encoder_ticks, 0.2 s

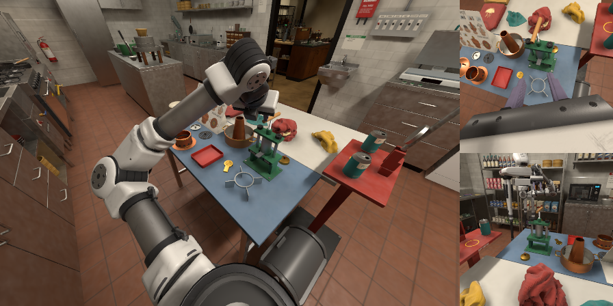R joints -58 93 46 122 96 98 -47, 702 -22 447, 65 -17 -74, -25 -97 0, 44. Torso joints 595. Base. Head 7 41. Camera 253 11 675, 75 9 -66, 12 -99 0
1392,3108,2577,3438,3140,3158,1514,44,595,0,0,2048,2128,2514

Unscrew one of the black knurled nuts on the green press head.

1392,3108,2577,3438,3140,3157,1513,44,595,22,37,2000,2128,2514
